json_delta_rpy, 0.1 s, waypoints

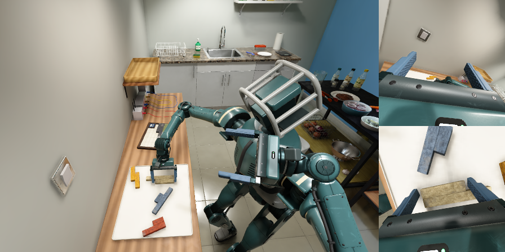R 438 -235 31, 13 33 -94, 93 -37 0, 110. L 353 131 536, 75 -66 -7, -59 -71 39, 110. Base. Camera 589 404 880, -34 -72 -60, -91 42 1

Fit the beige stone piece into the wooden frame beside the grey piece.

{"right": {"position": {"x": -0.4, "y": -0.2, "z": -3.9}}, "left": {"position": {"x": -0.3, "y": -0.2, "z": -0.1}}, "base": {"forward": 0.3, "left": 0.3, "turn_left": 0.0}}
